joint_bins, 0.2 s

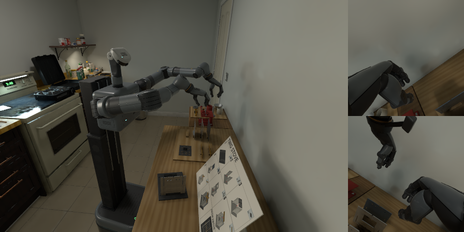R joints 103 30 -80 103 53 -70 95, 553 198 310, 21 21 -96, 94 22 25, 28, tips 17 25 124, 26 69 125, 6 69 125, -15 70 121. L joints 81 92 -66 104 80 -68 48, 632 372 321, 2 -2 -100, -98 -19 -1, 28, tips 17 -24 123, 25 -69 125, 6 -69 125, -15 -70 121. Torso joints 668. Camera 667 -893 710, -25 87 -42, 96 28 2

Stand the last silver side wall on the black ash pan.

122 111 124 118 136 129 135 74 128 128 128 128 128 128 128 128 128 128 128 128 128 129 128 128 128 128 128 74 128 128 128 128 128 128 128 128 128 128 128 128 128
